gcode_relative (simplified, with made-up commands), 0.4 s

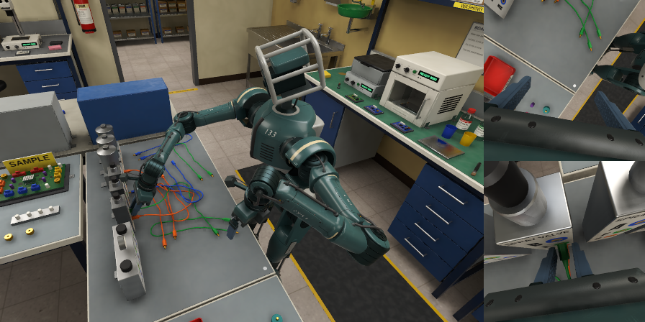R 637 -61 89, 52 -1 -85, 0 -100 1, 27. L 332 316 292, 9 -24 -97, -93 -36 1, 110. Base. Camera 573 781 940, -34 -71 -62, -91 41 3

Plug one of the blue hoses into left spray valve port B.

T1 G91 G1 X-9.0 Y-1.7 Z17.5 A-0.2 B0.1 C0.0 S26.7
